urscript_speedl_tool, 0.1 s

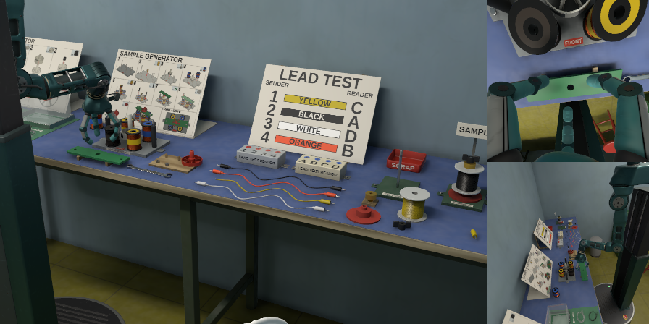R -482 716 1912, 0 100 0, 41 0 -91, 68, tips 0 -42 149, 37 21 150, -37 21 149. Base. Camera 791, 0 39 92, 100 0 0

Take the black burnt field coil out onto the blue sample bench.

speedl(in_tool([0.057, -0.107, -0.117, -0.01, 0.00, 0.88]), a=5)
rq_move(166)
set_thumb([0.000, 0.056, -0.003])
set_index([-0.071, -0.039, -0.011])
set_middle([0.071, -0.039, -0.011])
set_base([0.000, 0.000, 0.00])
